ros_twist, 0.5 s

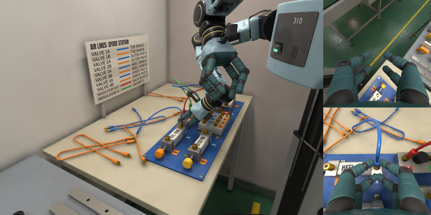R 417 -124 85, 58 -36 -73, -50 -86 2, 7, tips 20 -12 129, 19 12 131, -19 5 130, -19 -4 130. L 355 202 337, -12 63 -77, 98 19 0, 26, tips 19 21 131, 19 -21 131, -19 -21 131, -19 21 131. Base. Camera 501 652 495, 2 -92 -40, -100 -1 -2

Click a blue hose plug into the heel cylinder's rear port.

right_twist: {linear: {x: 0.000, y: 0.001, z: 0.009}, angular: {x: 0.00, y: 0.00, z: 0.00}}
right_gripper: {position: 0.000}
right_thumb: {thumb_x: 0.000, thumb_y: 0.000, thumb_z: 0.000}
right_index: {index_x: 0.000, index_y: 0.000, index_z: 0.000}
right_middle: {middle_x: 0.000, middle_y: 0.000, middle_z: 0.000}
right_ring: {ring_x: 0.000, ring_y: 0.000, ring_z: 0.000}
left_twist: {linear: {x: 0.001, y: 0.000, z: 0.000}, angular: {x: 0.00, y: 0.00, z: 0.00}}
left_gripper: {position: 0.026}
left_thumb: {thumb_x: 0.000, thumb_y: 0.000, thumb_z: 0.000}
left_index: {index_x: 0.000, index_y: 0.000, index_z: 0.000}
left_middle: {middle_x: 0.000, middle_y: 0.000, middle_z: 0.000}
left_ring: {ring_x: 0.000, ring_y: 0.000, ring_z: 0.000}
cmd_vel: {linear: {x: 0.000, y: 0.000}, angular: {z: 0.000}}
